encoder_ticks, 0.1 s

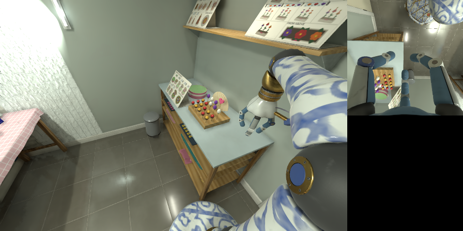R joints 17 0 2 92 0 89 -106, 405 -96 1268, 0 0 -100, 0 100 0, 43, tips 0 -34 147, 19 11 147, -29 17 146. Torso joints 594. Base. Camera 24 161 1628, 76 10 -64, 12 -99 0
2247,2044,2070,3091,2048,3057,847,43,0,-34,147,19,11,147,-29,17,146,594,0,0,2048

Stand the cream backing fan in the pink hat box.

2246,2045,2071,3090,2048,3058,849,43,0,-34,147,18,10,147,-30,17,147,594,17,27,2025
